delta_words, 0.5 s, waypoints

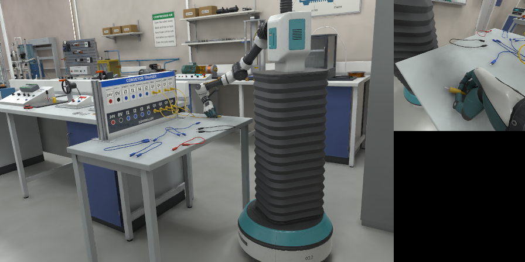R 114 480 2215, 48 87 -9, -19 0 -98, 0, tips 19 36 105, 20 57 107, 7 45 63, -10 42 56, -22 42 51. Base. Camera 1256, -1 25 97, 100 6 0

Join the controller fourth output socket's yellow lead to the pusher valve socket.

R left 13 up 64 near 5 tipaway 2 cw 7 tipright 6 open 1t500504498i500496498m500500499r500502499l501499501 B500500500
